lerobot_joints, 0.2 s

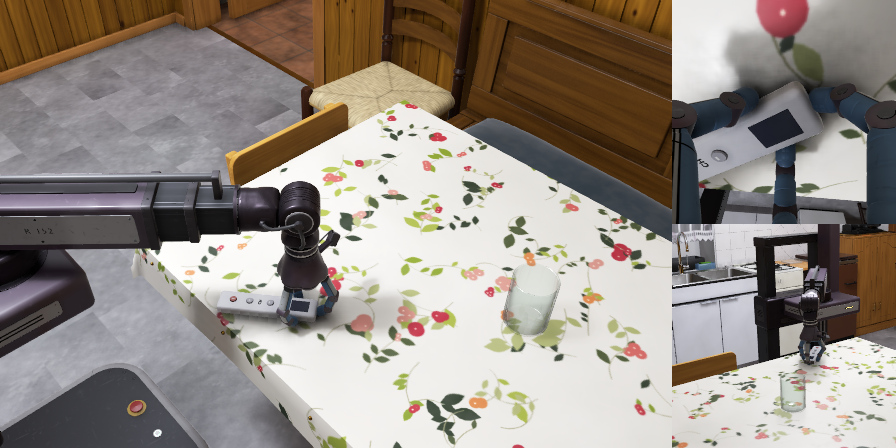R joints 42 44 44 0 -90 69, 443 -353 792, 0 0 -100, -36 -93 0, 46, tips 0 -30 145, 26 14 145, -28 18 146. Torso joints 558. Camera -97 -1016 1773, 51 54 -67, 73 -68 0
{"j1.pos": 41.9, "j2.pos": 44.0, "j3.pos": 44.0, "j4.pos": -0.2, "j5.pos": -89.9, "j6.pos": 69.0, "grip.pos": 32, "thumb_x.pos": 0.0, "thumb_y.pos": -30.3, "thumb_z.pos": 145.3, "index_x.pos": 25.6, "index_y.pos": 14.5, "index_z.pos": 144.9, "middle_x.pos": -27.6, "middle_y.pos": 17.6, "middle_z.pos": 145.5, "t1.pos": 558.5}

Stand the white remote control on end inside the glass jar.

{"j1.pos": 41.9, "j2.pos": 44.0, "j3.pos": 44.0, "j4.pos": -0.2, "j5.pos": -89.9, "j6.pos": 69.0, "grip.pos": 22, "thumb_x.pos": 0.0, "thumb_y.pos": -3.1, "thumb_z.pos": 132.3, "index_x.pos": -4.9, "index_y.pos": -3.2, "index_z.pos": 126.6, "middle_x.pos": 5.5, "middle_y.pos": -5.3, "middle_z.pos": 124.5, "t1.pos": 562.2}
